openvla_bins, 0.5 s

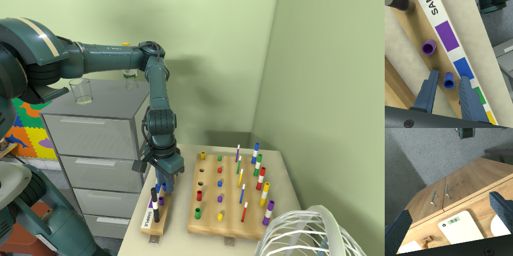R -317 180 27, -2 84 54, 38 -50 78, 110. L -77 162 623, -2 84 53, -70 -39 60, 29. Base. Camera 483, 2 -84 -54

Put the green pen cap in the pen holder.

128 128 128 128 128 128 255 141 105 98 128 128 128 68 128 128 128
